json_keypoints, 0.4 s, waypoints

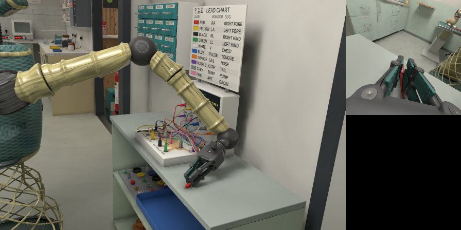R 615 -652 791, -86 -26 -44, -29 96 0, 11. Base. Camera 55 -1498 1328, 47 84 -29, 88 -48 4
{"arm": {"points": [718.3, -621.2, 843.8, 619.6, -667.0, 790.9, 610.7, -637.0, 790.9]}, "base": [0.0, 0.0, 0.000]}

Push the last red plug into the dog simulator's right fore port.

{"arm": {"points": [718.1, -620.3, 859.0, 617.9, -660.9, 806.1, 612.1, -641.6, 806.0]}}
